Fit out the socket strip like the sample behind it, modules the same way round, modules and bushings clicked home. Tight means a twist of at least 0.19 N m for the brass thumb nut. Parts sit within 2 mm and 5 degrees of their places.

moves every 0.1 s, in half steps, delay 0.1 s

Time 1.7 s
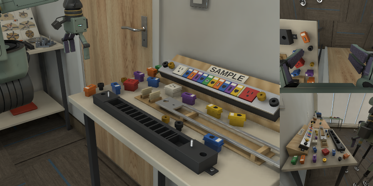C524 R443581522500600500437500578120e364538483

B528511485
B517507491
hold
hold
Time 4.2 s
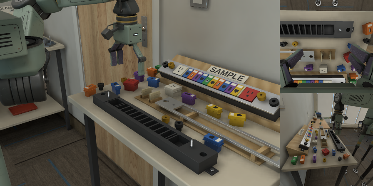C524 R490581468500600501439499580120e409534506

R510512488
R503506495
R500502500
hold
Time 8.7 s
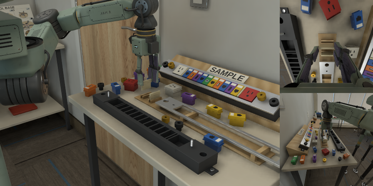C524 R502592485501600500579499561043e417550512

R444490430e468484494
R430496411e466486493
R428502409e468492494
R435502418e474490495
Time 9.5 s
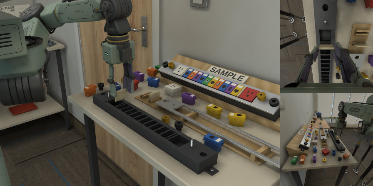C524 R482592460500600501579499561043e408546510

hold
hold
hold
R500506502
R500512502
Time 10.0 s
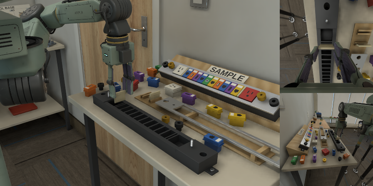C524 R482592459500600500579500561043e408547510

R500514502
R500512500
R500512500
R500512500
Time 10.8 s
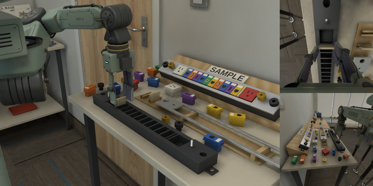C524 R482599460500600500579500561043e408550511

R500514500e498502500
R500508500e498498498
R500504500
hold
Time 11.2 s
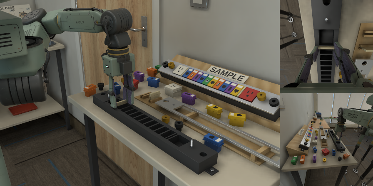C524 R482601460500600500579500561043e408550511

hold
R500502500500500500510
hold
hold
hold
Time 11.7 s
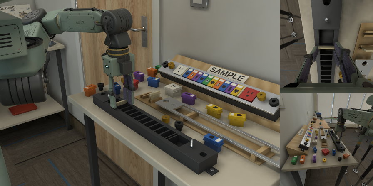C524 R482601460500600500579500561051e408551511

R500498500
R500490502
R505478505500496500500
R519462514500480500500
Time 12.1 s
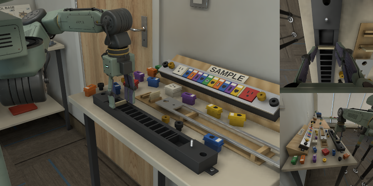C524 R482600460500600500579500561053e408550511

R536454527500464500500
R559462547500440500500e522452489
R579478563500420500500e532448487
R593490572500406500500e546450486
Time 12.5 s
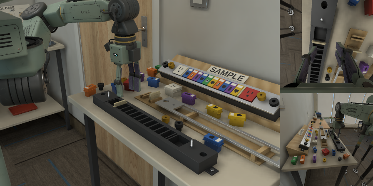C524 R489592465500600500562500579053e411544509

R601496579500400500500e563488499
R601500581502398498500e570502502
R601504579502398498500e571494495
R591504571502408498500e569502496
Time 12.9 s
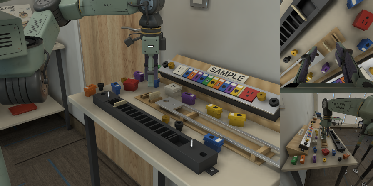C524 R509591481499600499496501600053e423539508

R576506558502424500500e562522501
R554514542502446500500e543520501
R532520526502468498500
R515514511502484498500
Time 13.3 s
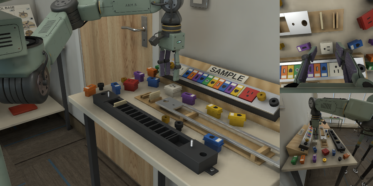C524 R525593495499600499441500581053e437541508

hold
hold
R500500500
R500502500
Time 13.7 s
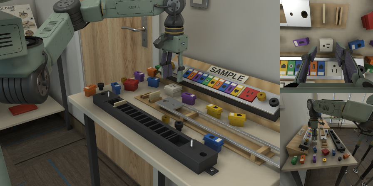C524 R527594495500600500438500579053e437541508

R500508500
R500518500
R500526500
R500532500
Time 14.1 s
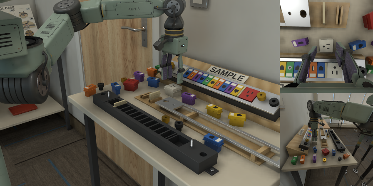C524 R527597495500600500438500579053e437543509

R500528500
R500522500
R500516500
R500510500500500500480
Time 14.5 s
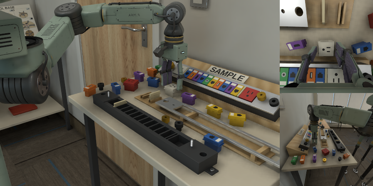C524 R527602495500600500438500579053e437546510

R500504500
hold
hold
hold
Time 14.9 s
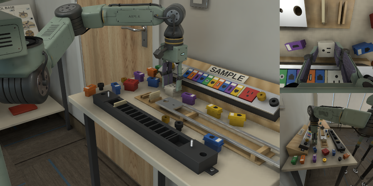C524 R527603495500600500438500579044e437546510

hold
hold
hold
R500498500
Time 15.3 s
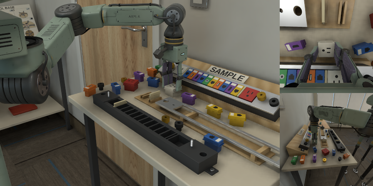C524 R527603495500600500438500579044e437546510

R498490498500502500500
R493476495500506500500e495482495
R477454487500522500500e481476496
R456440475500540500500e463476498
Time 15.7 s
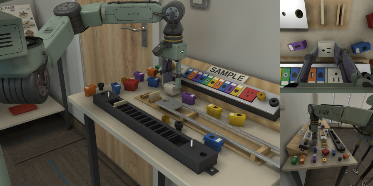C524 R525599495500600500441500581043e437545509

R428446458500564500500e444488504
R404462445500586502500e426504508
R389482438500602502500e419522511
R382494435498606502500e418534509
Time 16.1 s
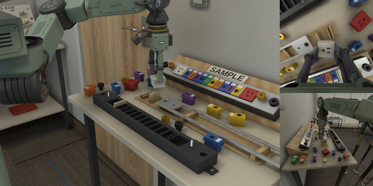C524 R509589485501600501488499599043e425542510

R384500435498606502500e414518500
R386502436499604504500e417510493
R400502443498590502500e423498486
R423506457498568502500e443506490
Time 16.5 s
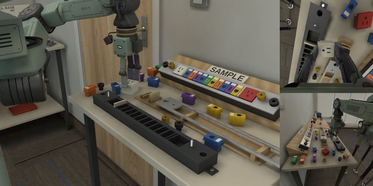C524 R484589470501600501564498577043e403546509

R451512472498546502500e467514497
R476516485498524502500e488518502
R491512494498510502500
R498506498
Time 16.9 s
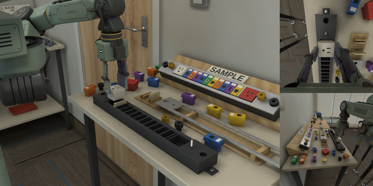C524 R477592466500600500579500561043e399548508

R500502500
hold
hold
R500508498
R502514498
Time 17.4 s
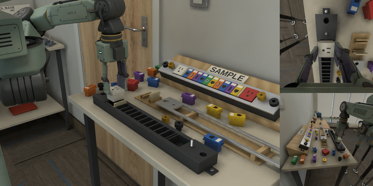C524 R477593466500600500580500561043e399549509

R502516500
R500514500
R500516500
R500518500
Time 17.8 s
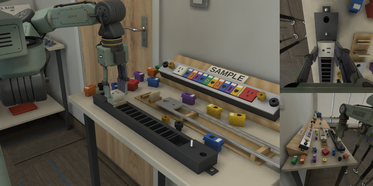C524 R477596466500600500580500560043e399551509

R500512500
hold
hold
R500512500
R500524500
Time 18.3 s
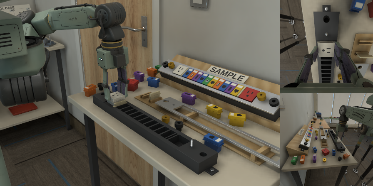C524 R477597466500600500580500560043e399552509

R500530500
R500528500e496508501
R500532500
R500530500
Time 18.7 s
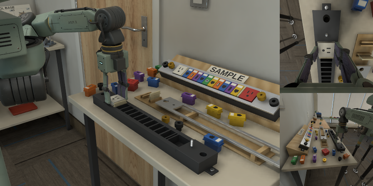C524 R477601466500600500580500561044e399553509

R500532500
R500530500
R500520500
R500510500
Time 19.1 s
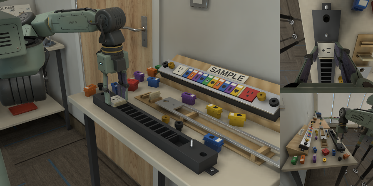C524 R477601466500600500580500561043e399553510

R500502500
R500498500
R500496500
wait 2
R500498500
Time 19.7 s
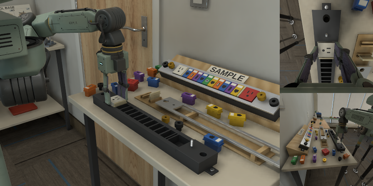C524 R477601466500600500580500561043e399553509

R500502500500500500510
hold
hold
hold
R500498500
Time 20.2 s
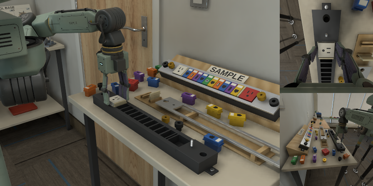C524 R477601466500600500580500561054e399553510

R500490502
R503480505500504500500
R514464519500514500500e508490500
R526456537500528500500e507470494
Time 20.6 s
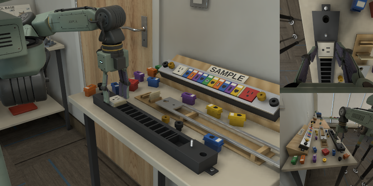C524 R477599467500600500580500560054e399553509

R542464563500544500500e511466494
R554480583500558500500e518472496
R566492598500570500500e534498507
R569498604500574500500e543502509
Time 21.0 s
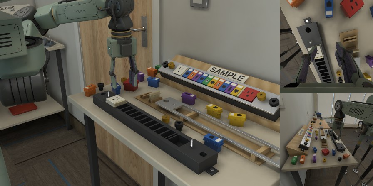C524 R485592479500600500594500534054e401547509

R572502607502578500500e549498508
R572502607502578498500e553506509
R563504595502568498500e553516509
R554508581502556498500e546506505
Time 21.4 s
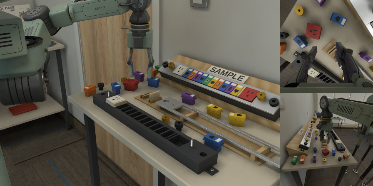C524 R499591501499600499598500480054e412548511

R539514557504540499500e528488498
R524516536504526499500e516490499
R510512516502512500500
R505506505502504498500
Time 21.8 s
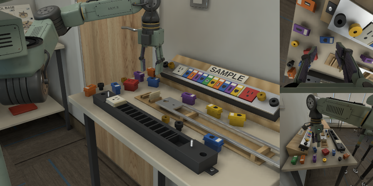C524 R508593514499600500587500450054e419548511

hold
hold
hold
hold
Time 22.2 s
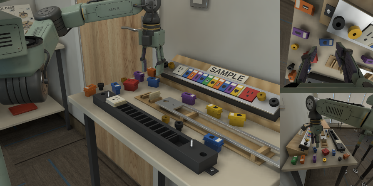C524 R508594514500600500586500449054e419548512

R500508500
R500518500
R500528500
R500532500500502500500
R500530500
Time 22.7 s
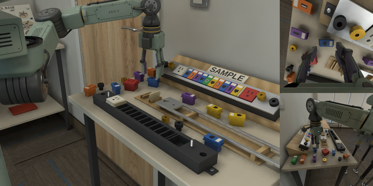C524 R508597514500600500586500449054e419550512

R500524500
R500516500e498502500
R500510500500500500479
hold
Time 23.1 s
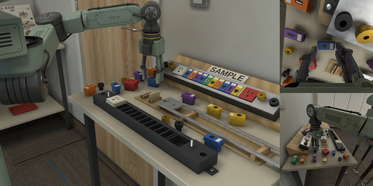C524 R508603514500600500586500448054e418553512

hold
hold
hold
hold
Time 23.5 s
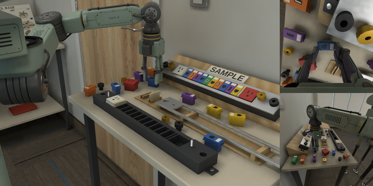C524 R508603514500600500586500448044e418553512

hold
hold
R500498498
R498488498500498500500
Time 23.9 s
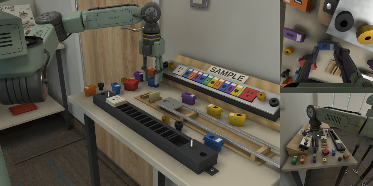C524 R508603514500600500586500448043e418553512

R496474493500496500500
R488454474500484500500
R479440451500470500500e485458489
R467444421500454500500e474448483
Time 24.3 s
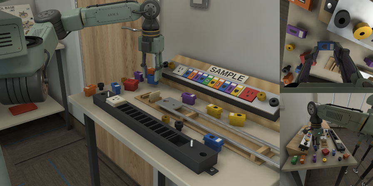C524 R507596511500600500589500455043e416548511

R460460396498440500500e468452482
R452482381498432500500e465450479
R449494374496426501500e472470485
R446500370496424501500e482486492
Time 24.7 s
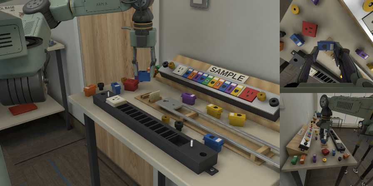C524 R500589492501600501600499491043e411539508

R449502374496426501500e493492495
R454504387498434502500e506494499
R458506398498440502500e518510506
R472512428496458501500e518510506
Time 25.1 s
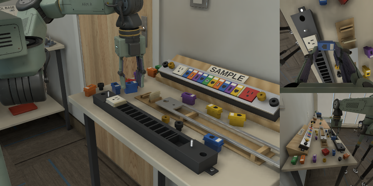C524 R488590464500600502589499546043e410537507

R482516455496474501500e509502502
R493514479498488500500
R498508492
hold
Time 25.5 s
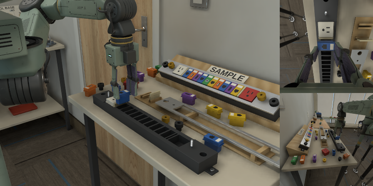C524 R485592455500600500580500560043e411537507

R500500500
hold
hold
R500506500
R500514500
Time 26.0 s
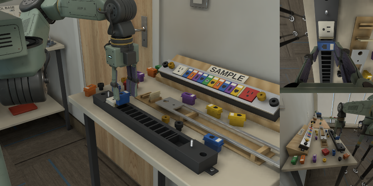C524 R485592455500600500580500560043e411537507

R500516500
R500516500
R500516500
R500518500
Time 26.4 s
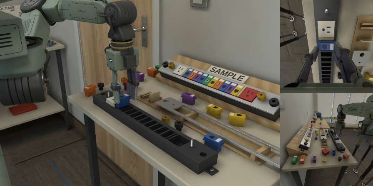C524 R485596455500600500580500560043e411539508

R500512500
hold
hold
R500514500
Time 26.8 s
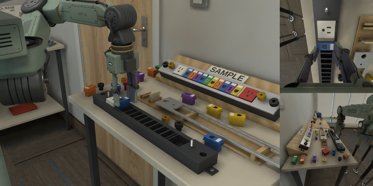C524 R485598455500600500580500560043e411539508

R500524500
R502530500
R502530500
R500536500e498510502
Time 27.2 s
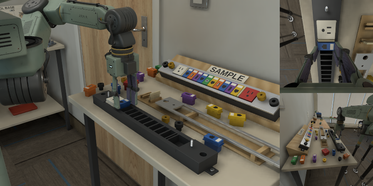C524 R485600455500600501580500560043e412540508

R500540500
hold
hold
R500520500
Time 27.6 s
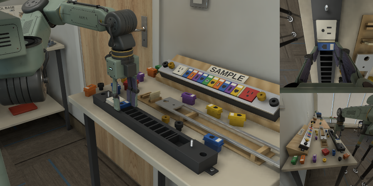C524 R485601455500600501580499560043e412540508

R500510500
R500502500
R500496500
hold
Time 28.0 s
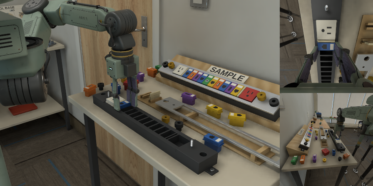C524 R485601455500600501580499560043e412540508

hold
R502498500
R502500500498500500510
R502502500
hold
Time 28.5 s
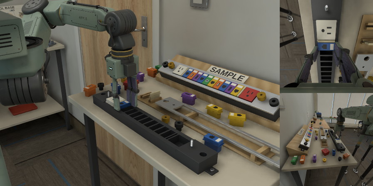C524 R485601455500600501580500560044e412540508

hold
R498498500500498500500
R497490503500494500500
R495478505500488500500
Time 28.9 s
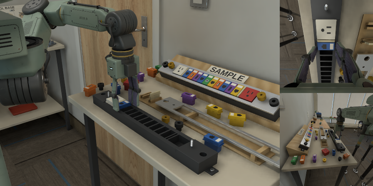C524 R485601455500600500579500561053e412541509

R489462515500468500500e476494495
R481454525500446500500e462498494
R471464537500420500500e439486482
R462480545500404500500e425480473
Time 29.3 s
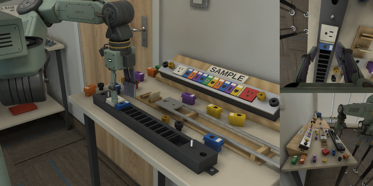C524 R482593459500600500559500581053e403539506

R459492550500392500500e424498477
R460498551500390502500
R460502551500388502500e431506476
R459500550500390500500e432502469
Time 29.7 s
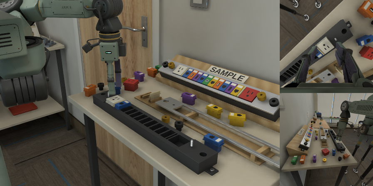C524 R473591470500600500485500599053e387538501

R459500550500390500500e433494463
R460500551500388500500e440498466
R459500550500388500500e445494461
R460500551500388500500e450506468
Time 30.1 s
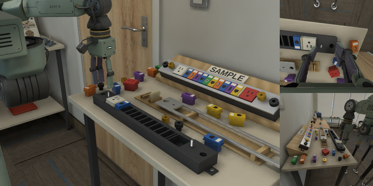C524 R465591480501600500418501557053e374538493

R458500552500388502500e456498464
R460500551500388502500e459502470
R459500550500390500500e462500467
R459500550500390500500e464496465
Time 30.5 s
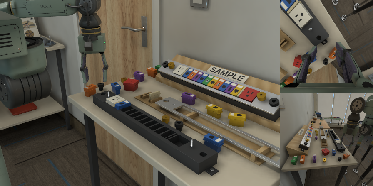C524 R456591491500600500402500480053e365538486

R464502544500402502500e473504477
R471506537500418502500e480506484
R479514527502440500500
R487516515502464500500
